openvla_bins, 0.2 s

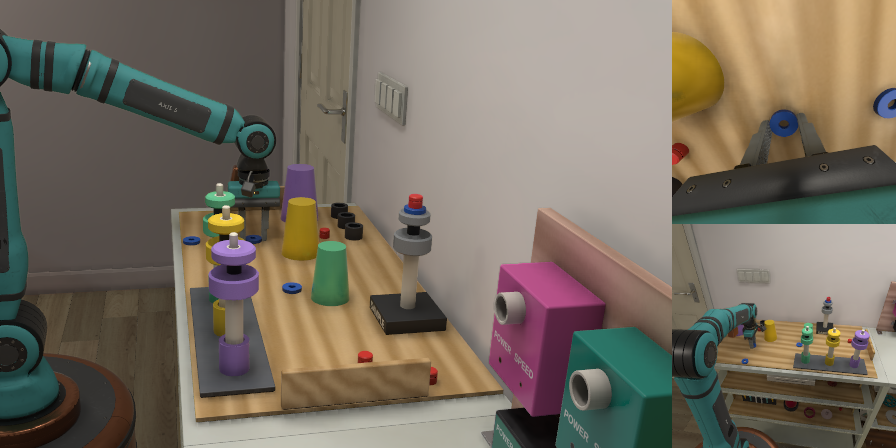R -185 25 1693, -4 94 33, -98 2 -19, 36. Base. Camera 1436, 4 -94 -33

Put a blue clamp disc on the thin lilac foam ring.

129 113 122 128 128 128 66 128 128 128
